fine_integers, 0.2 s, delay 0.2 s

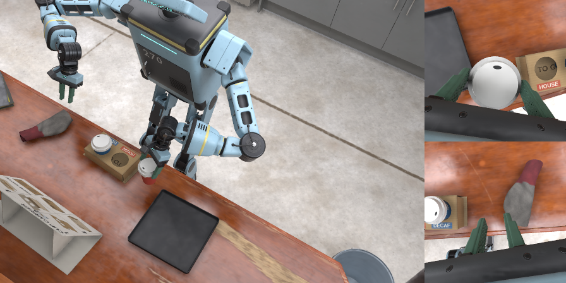R 391 -272 206, 38 7 -92, 18 -98 0, 30. L 431 188 170, 35 -16 -92, -40 -91 0, 86. Base. Camera 1171 820 1676, -53 -27 -80, -56 83 9
39115,-27188,20572,-30344,-2697,-6072,2970,43130,18849,17037,29384,-6205,5925,8559,0,0,0

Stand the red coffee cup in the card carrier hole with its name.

39099,-27198,20563,-30335,-2697,-6074,2970,42504,9210,17419,28134,-9409,5789,6993,-3,1,-1
